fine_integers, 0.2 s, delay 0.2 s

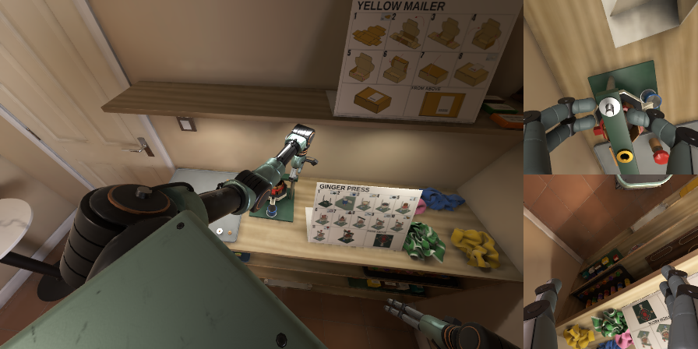R 421 -270 1036, 25 0 -97, 0 100 0, 126, tips 0 -75 146, 12 74 147, -12 74 147. L 642 310 1068, 1 1 -100, -97 -25 -2, 35, tips 0 27 129, 12 -25 131, -12 -25 131. Base. Head 41 48. Camera 114 52 1705, 50 44 -74, 66 -75 0
42081,-26969,103553,16,28859,23,12610,0,-7490,14558,1152,7363,14674,-1151,7364,14674,64151,30960,106836,-24736,19150,-126,3462,0,2664,12937,1152,-2494,13057,-1151,-2523,13060,0,0,0,7234,8362

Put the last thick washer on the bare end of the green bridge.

42082,-26985,103545,14,28848,3,12610,0,-7487,14559,1152,7360,14675,-1152,7360,14675,59731,30276,108907,-25876,17649,-29,3950,0,2879,12927,1151,-2819,13017,-1151,-2743,13055,-3,4,-1,7212,8366
